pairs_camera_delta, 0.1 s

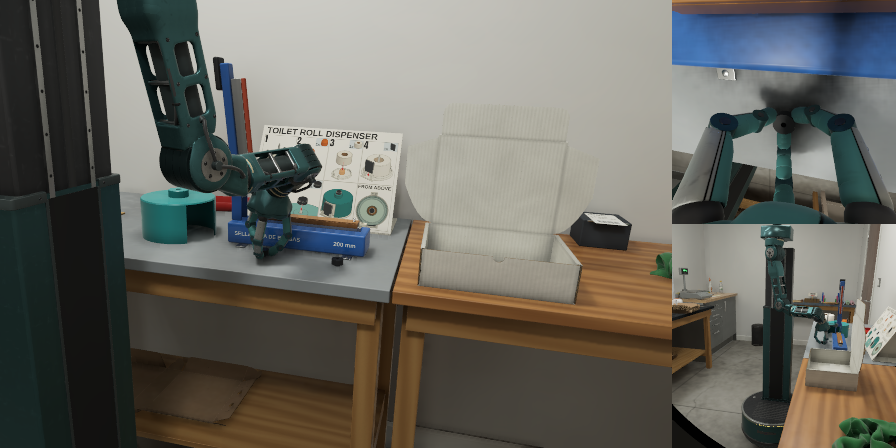R -166 59 1128, -20 91 37, 74 39 -55, 21, tips 0 -19 151, 17 10 151, -16 9 152. Base. Camera 373, 4 -96 -26

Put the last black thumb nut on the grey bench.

position x=+0 y=+4 z=+0 rotation rx=+0.1 ry=+0.0 rz=-0.2 grip=-15 thumb thumb_x=+0 thumb_y=+11 thumb_z=-5 index index_x=-15 index_y=-8 index_z=-8 middle middle_x=+15 middle_y=-9 middle_z=-8 | base forward=+0 left=+0 turn_left=+0.0
